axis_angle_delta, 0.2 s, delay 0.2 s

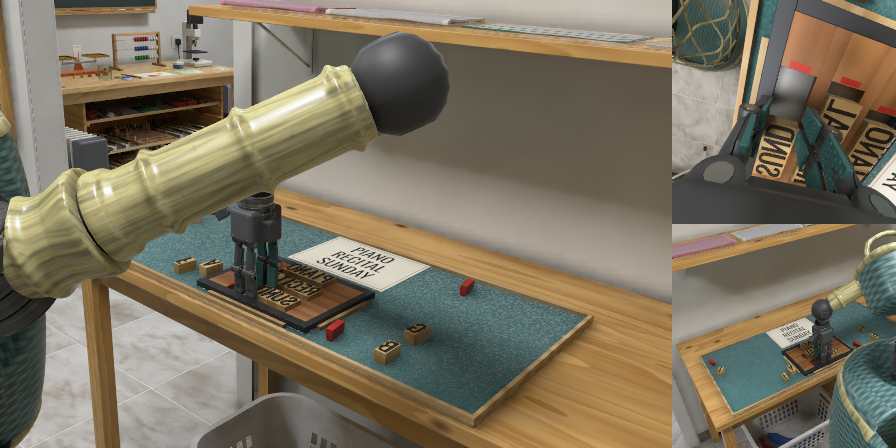R 565 -100 46, 0 -1 -100, 100 9 0, 41. Camera -207 -1054 601, 67 66 -34, 71 -70 4

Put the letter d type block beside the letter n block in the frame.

position: 0.0 0.0 -0.1; rotation: -0.64 0.77 -0.04 0.1; gripper: 5.6
